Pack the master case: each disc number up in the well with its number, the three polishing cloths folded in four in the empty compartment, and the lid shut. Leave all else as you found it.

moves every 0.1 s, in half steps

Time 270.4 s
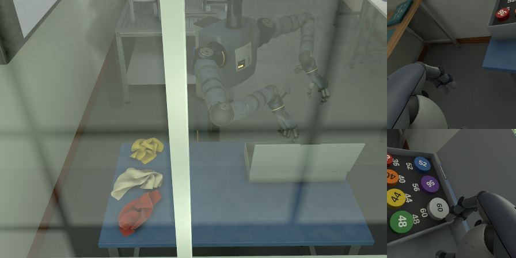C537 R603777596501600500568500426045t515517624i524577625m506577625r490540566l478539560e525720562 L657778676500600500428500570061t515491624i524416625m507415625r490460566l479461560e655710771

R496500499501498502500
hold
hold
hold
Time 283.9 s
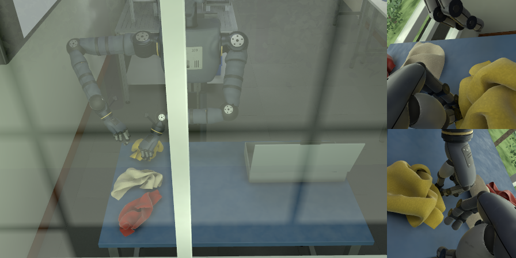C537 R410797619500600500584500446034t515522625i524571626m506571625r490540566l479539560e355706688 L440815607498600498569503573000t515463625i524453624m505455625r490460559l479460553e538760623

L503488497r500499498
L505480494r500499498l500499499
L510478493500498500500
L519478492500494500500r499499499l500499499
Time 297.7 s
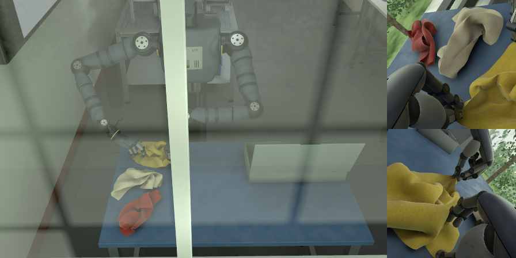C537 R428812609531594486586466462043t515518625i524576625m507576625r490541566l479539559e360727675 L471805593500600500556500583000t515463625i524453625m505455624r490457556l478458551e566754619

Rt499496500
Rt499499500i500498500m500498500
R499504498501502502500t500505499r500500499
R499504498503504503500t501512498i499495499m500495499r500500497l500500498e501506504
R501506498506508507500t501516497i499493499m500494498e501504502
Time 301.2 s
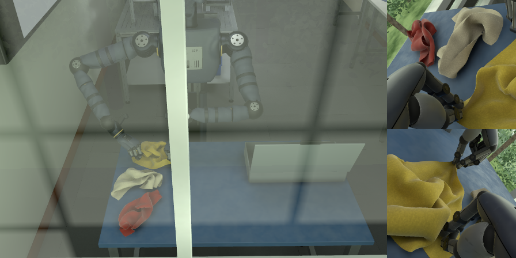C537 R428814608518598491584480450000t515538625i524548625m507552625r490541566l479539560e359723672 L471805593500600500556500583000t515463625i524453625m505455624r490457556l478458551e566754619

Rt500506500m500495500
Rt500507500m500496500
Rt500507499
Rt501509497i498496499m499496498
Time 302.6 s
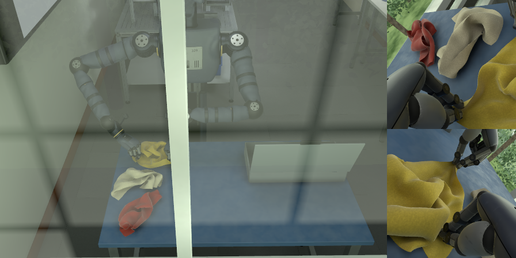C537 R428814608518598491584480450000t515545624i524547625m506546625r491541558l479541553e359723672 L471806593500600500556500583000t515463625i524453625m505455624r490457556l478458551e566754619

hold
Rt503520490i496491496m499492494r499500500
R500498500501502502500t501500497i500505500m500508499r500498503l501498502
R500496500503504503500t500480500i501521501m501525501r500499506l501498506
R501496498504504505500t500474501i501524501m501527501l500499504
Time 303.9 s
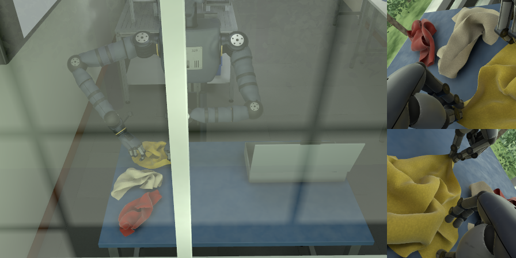C537 R428812607507600495581491442041t515518624i524575626m506575625r490540566l479539559e359718666 L471806593500600500556500583000t515463625i524453625m505455624r490457556l478458551e566754619

R500496500504504505500
R501494498504504505500
R501496498504504505500
R499496498501504504500
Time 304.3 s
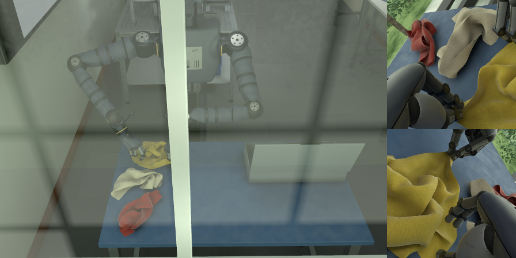C537 R428811607503600498579496439041t515518624i524575626m506575625r490540566l479539559e360717666 L471806593500600500556500583000t515463625i524453625m505455624r490457556l478458551e566754619

hold
hold
hold
R500504500500504500500
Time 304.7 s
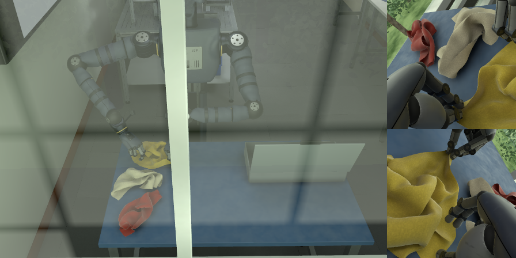C537 R428811607503600498579497438041t515518624i524575626m506575625r490540566l479539559e360717666 L471806593500600500556500583000t515463625i524453625m505455624r490457556l478458551e566754619

R498508501500508500500
R499510502500510500500
R497510503500512500500
R496512501500510500500
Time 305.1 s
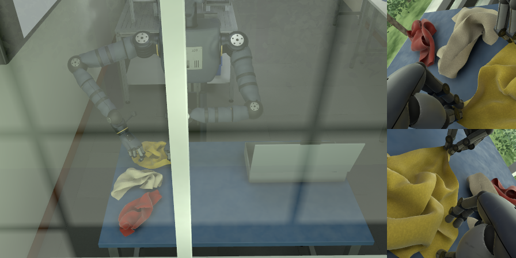C537 R427813607502600498574497433041t515518624i524575626m506575625r490540566l479539559e360719667 L471806593500600500556500583000t515463625i524453625m505455624r490457556l478458551e566754619

R496512501500506500500
R500510500
R500508500
R500506500
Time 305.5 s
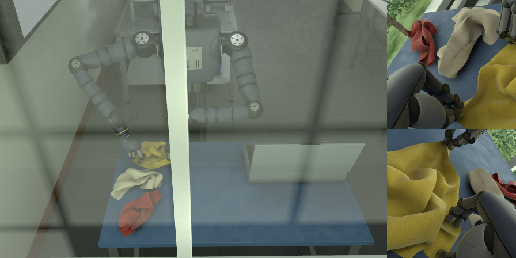C537 R427815607503600498572497431041t515518624i524575626m506575625r490540566l479539559e360721667 L471806593500600500556500583000t515463625i524453625m505455624r490457556l478458551e566754619

R500506500
hold
hold
Rt500505500i500495500m500496500
R498506501500500500500m500495500
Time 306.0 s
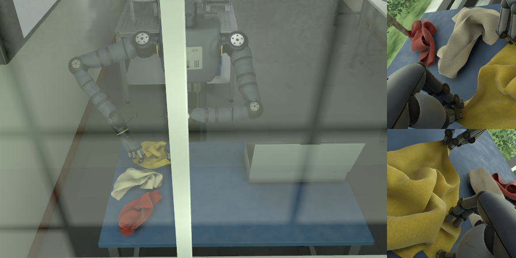C537 R427815607502600498572497431041t515518624i524574626m506574625r490540566l479539559e360721667 L471805593500600500556500583000t515463625i524453625m505455624r490457556l478458551e566754619

Ri500495500
R500506500t500505500i500494500m500495500
Rt500505500i500494500m500495500
Ri500494500m500495500
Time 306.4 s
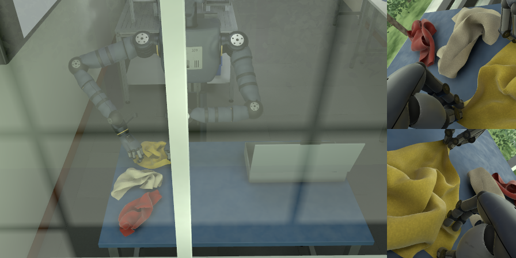C537 R427815607502600498572497431030t515522625i524566626m506568625r490540566l479539559e360721667 L471805593500600500556500583000t515463625i524453625m505455624r490457556l478458551e566754619

Rt500505500i500494500m500495500
Rt500505500i500494500m500495500
Rt500506500i500494500m500495500
Rt500506500i500494500m500495500
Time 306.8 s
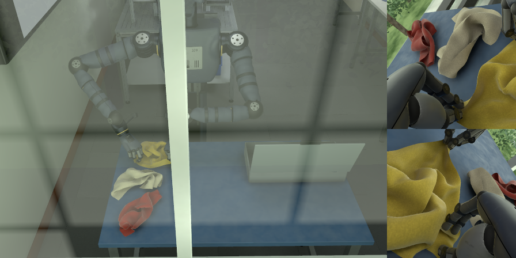C537 R427815607502600498572497431019t515526625i524559626m506562625r490540566l479539559e360721667 L471805593500600500556500583000t515463625i524453625m505455624r490457556l478458551e566754619

Rt500506500i500494500m500495500
Rt501506500i500493500m500495500
Rt501506500i500493499m500495500
Rt501507500i500493498m500495500
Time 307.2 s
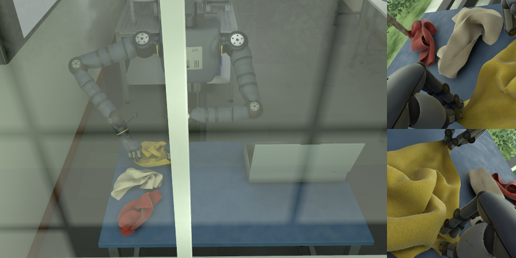C537 R427815607502600498572497431008t515531625i524553626m506556625r490540566l479539559e360721667 L471805593500600500556500583000t515463625i524453625m505455624r490457556l478458551e566754619

Rt500507500m500495500
Rt500507499m500495500
Rt500503499m500494500
Rt500506498i499501500m500498499
Rt501517495i498496498m499494496r500501499l500500499
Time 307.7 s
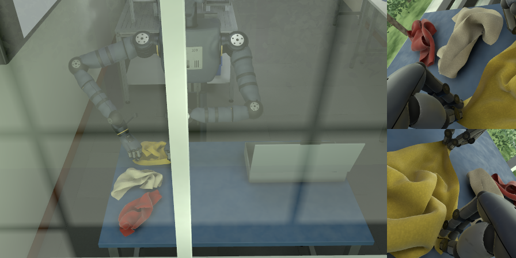C537 R427815607502600498572497431001t515534625i524549625m506551626r490540566l479539559e360721667 L471805593500600500556500583000t515463625i524453625m505455624r490457556l478458551e566754619

Rt502527490i496491496m499491493r500500497l500500497
Rt504533486i496487494m499487492l501500497
Rr500500497
Rr500500497l501501498
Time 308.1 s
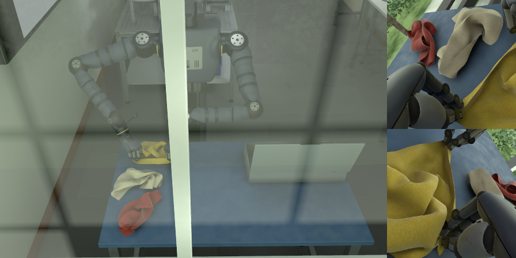C537 R427815607502600498572497431000t515540624i526547624m504549624r491540562l479539556e360721667 L471805593500600500556500583000t515463625i524453625m505455624r490457556l478458551e566754619

Rt504528487i494490496l500500498
Rr500500497l500500498
Rl500500498
Ri494489495r499500497l500501498
R496506501t504528487m501488494r499501498l500501498
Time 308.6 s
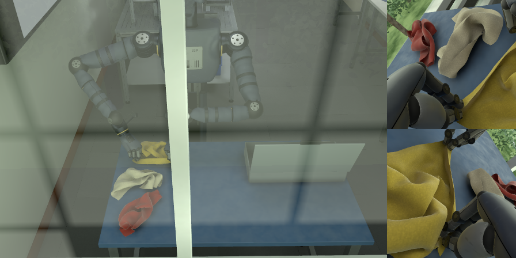C537 R428815607503600498572497431000t514540624i526547625m504549624r490540559l479540553e360721667 L471805593500600500556500583000t515463625i524453625m505455624r490457556l478458551e566754619

R498502501 L500498500
R498496499r500501499l500501499 L500494500
R499490498m498487493r500501499l500501499 L500490500
R503482497t503528487 L501486502
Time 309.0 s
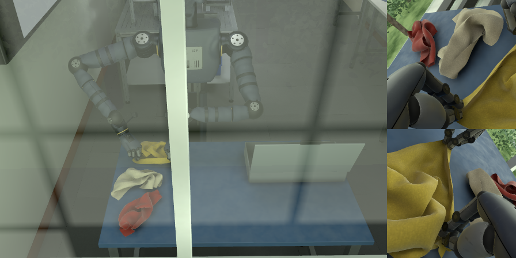C537 R427814607502600498572497431000t515541624i526547625m507550625r490541557l478541552e360720668 L471804593500600500556500583000t515463625i524453625m505455624r490457556l478458551e566754619

R511470495500502500500r500501499 L507478502
R518460490i493488495r500502499 L517470501
R526452488501502502500 L527462500500498500500
R533448486501504502500 L534458500
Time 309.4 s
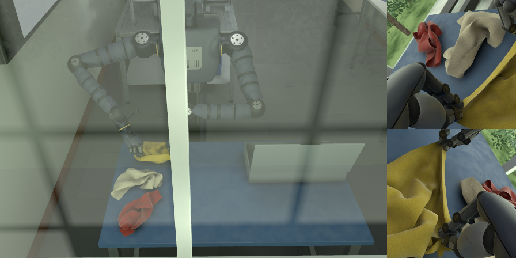C537 R431806605502600498571497430000t516541624i526547624m508549625r490543556l478542551e359719668 L474798593500600500556500583000t515463625i524453625m505455624r490457556l478458551e569752618

R541444483t503529486m496486492 L542454500500498500500
R545440482502504499500 L549450498500498500500
R549436481502506501500e509492466 L554446498e549466496
R551436481502506501500 L554446498502498499500e549462496
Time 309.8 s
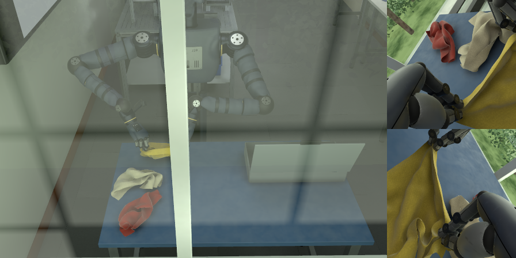C537 R440793602501600499569498427000t516541624i526547624m508549625r490543556l478542551e361718663 L484787593500600499555501584000t515463625i524453625m505455624r490457556l478458551e579746618

R550436479501506502500 L554446498502496499500
R548438479 L554448498
R547440477500504500500 L550448493500498500500
R546444474502506499500 L548452487500498500500
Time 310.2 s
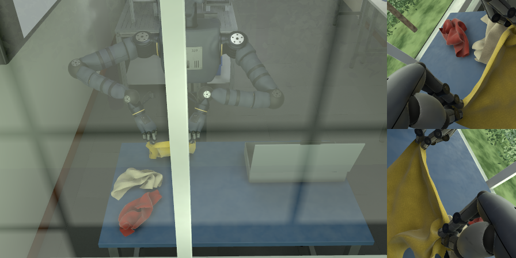C537 R450779597500600499566499425000t516541624i526547624m508549625r490543556l478542551e364717653 L496776593499600500553501585000t515463625i524453625m505455624r490457556l478458551e589739619

R544448466 L548454479
R542452460501504502500 L546458472502498499500
R543456456501504502500m497486492 L543460462500496500500
R542460452500504500500 L541462456
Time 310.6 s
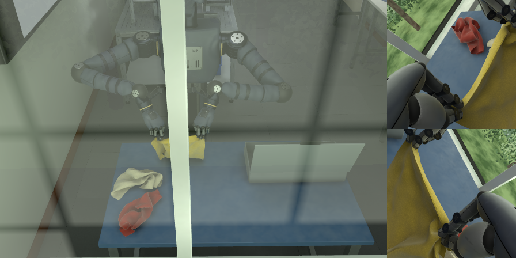C537 R460769589500600500564501423000t516541624i526547624m507549625r490543556l478542551e371716641 L505767587499600500551501586000t515463625i524453625m505455624r490457556l478458551e597732621

R539460451500504500500e538484447 L539464455
R539460451500504500500e541480448 L539464455502498499500
R539460451498504501500 L541464456
R539460451498504501500 L541464456500498500500
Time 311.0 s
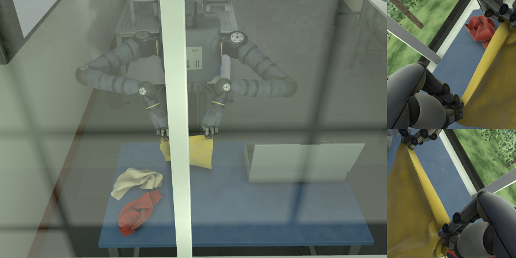C537 R469760578499600500561501421000t515541624i526546624m506549625r490543556l478542551e380712630 L514759577500600501550500587000t515463625i524453625m505455624r490457556l478458551e602726623

R539460451499504498500 L541464454
R539460451499504498500 L541464456500498500500
R539460451498504501500 L541464456
R540460452498504501500 L539464457499498498500
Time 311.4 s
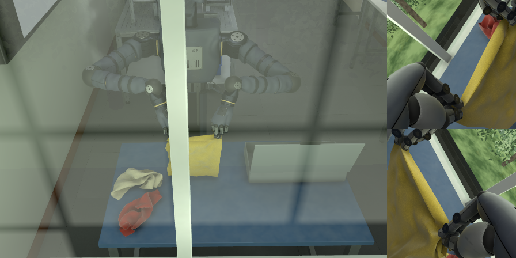C537 R477752568500600500559500419000t515541624i526546624m506549625r490543556l478542551e390709621 L523751568500600500549500587000t515463625i524453625m505455624r490457556l478458551e606722624

R535466458500504500500 L535468462e508474500
R527472465 L528474469498498501500
R520478475498502501500 L520480477
R514484483 L514486483500498500500
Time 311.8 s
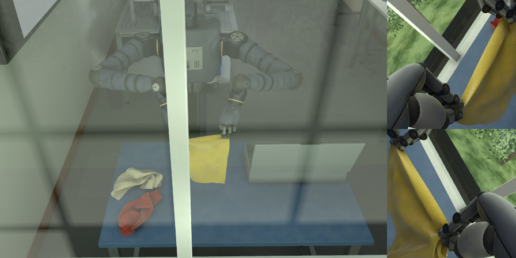C537 R484745560500600500557500418000t515541624i526546624m506549625r490543556l478542551e398706616 L530745561500600500548500588000t515463625i524453625m505455624r490457556l478458551e607718624

R507492489 L508492491
hold
hold
hold
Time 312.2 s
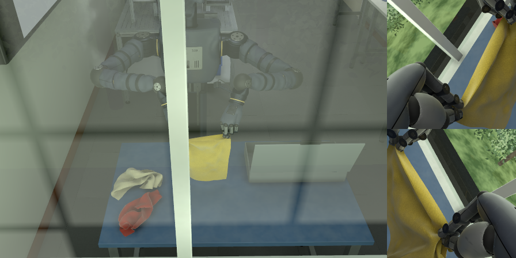C537 R485744559500600500557500418000t515541624i526546624m506549625r490543556l478542551e399706615 L531744559500600500547500588000t515463625i524453625m505455624r490457556l478458551e607717624

hold
hold
hold
hold
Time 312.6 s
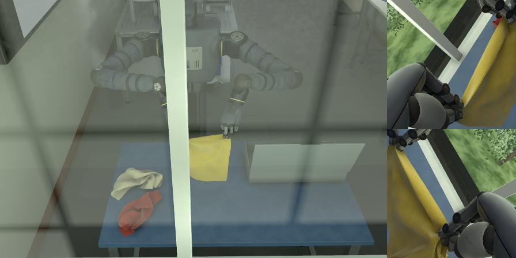C537 R485745559500600500557500418000t515541624i526546624m506549625r490543556l478542551e399706615 L531744559500600500547500588000t515463625i524453625m505455624r490457556l478458551e607717624

hold
hold
hold
hold
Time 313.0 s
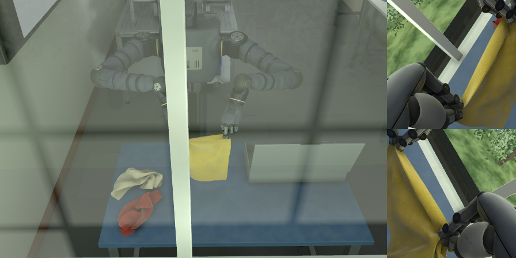C537 R485745559500600500557500418000t515541624i526546624m506549625r490543556l478542551e399706615 L531744559500600500547500588000t515463625i524453625m505455624r490457556l478458551e607717624

hold
hold
hold
hold
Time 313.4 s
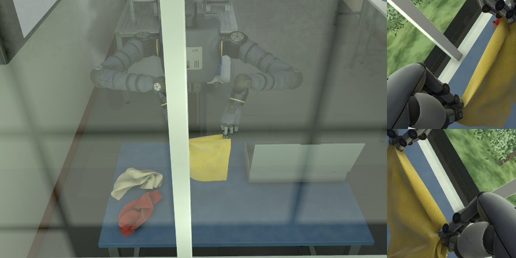C537 R485745559500600500557500418000t515541624i526546624m506549625r490543556l478542551e399706615 L531744559500600500547500588000t515463625i524453625m505455624r490457556l478458551e607717624

hold
hold
hold
hold
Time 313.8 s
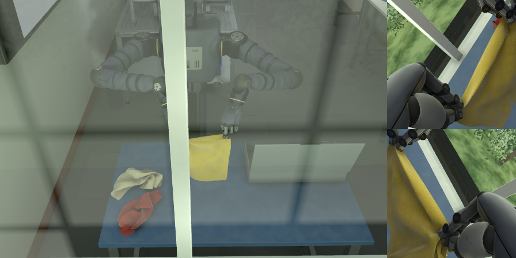C537 R485745559500600500557500418000t515541624i526546624m506549625r490543556l478542551e399706615 L531744559500600500547500588000t515463625i524453625m505455624r490457556l478458551e607717624

hold
hold
hold
hold
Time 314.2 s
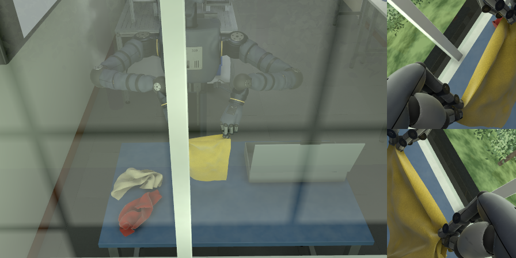C537 R485745559500600500557500418000t515541624i526546624m506549625r490543556l478542551e399706615 L531744559500600500547500588000t515463625i524453625m505455624r490457556l478458551e607717624

hold
hold
hold
hold
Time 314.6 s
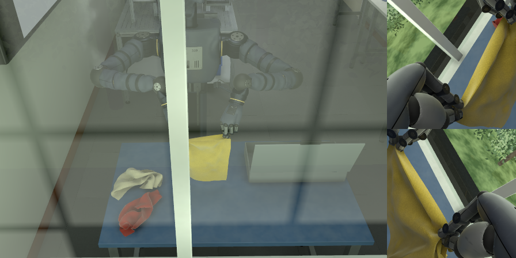C537 R485745559500600500557500418000t515541624i526546624m506549625r490543556l478542551e399706615 L531744559500600500547500588000t515463625i524453625m505455624r490457556l478458551e607717624

hold
hold
hold
hold
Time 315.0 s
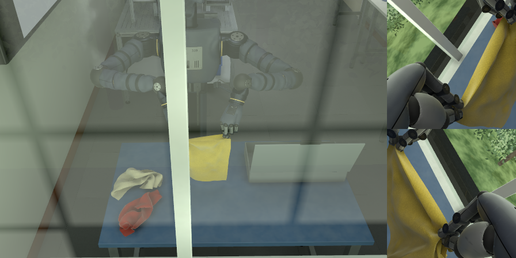C537 R485745559500600500557500418000t515541624i526546624m506549625r490543556l478542551e399706615 L531744559500600500547500588000t515463625i524453625m505455624r490457556l478458551e607717624

hold
hold
hold
hold
hold
